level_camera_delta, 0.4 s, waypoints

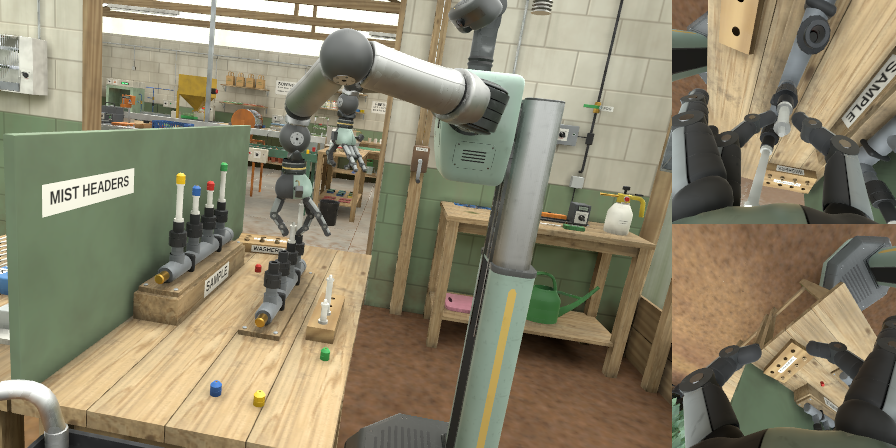R 38 200 1798, 0 100 0, 69 0 -72, 47, tips 0 -33 129, 23 103 129, 0 31 130, -23 103 129. L -75 306 1213, 7 100 2, -99 7 -15, 18, tips 0 18 145, 23 -87 141, 0 -17 146, -23 -87 141. Base. Camera 483, 3 22 97, 99 -12 0

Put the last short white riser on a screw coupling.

R500500500500500500499t500500500i500500500m500500500r500500500 L507454485500501500509t500504500i500487490m500495500r500485489 B500500500
